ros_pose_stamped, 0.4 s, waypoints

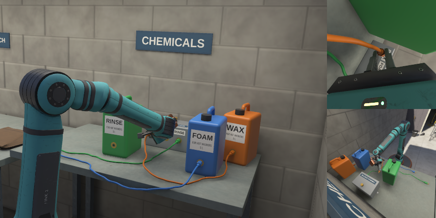R 736 167 108, 48 78 -39, -22 54 81, 19. Camera -329 -780 520, 76 62 -20, 64 -77 6
pose: {position: {x: 0.7360, y: 0.1666, z: 0.1078}, orientation: {x: 0.025, y: 0.833, z: 0.479, w: 0.274}}
gripper: {position: 0.0189}

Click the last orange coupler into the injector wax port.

pose: {position: {x: 0.7877, y: 0.2063, z: 0.0639}, orientation: {x: 0.089, y: 0.815, z: 0.486, w: 0.303}}
gripper: {position: 0.0001}
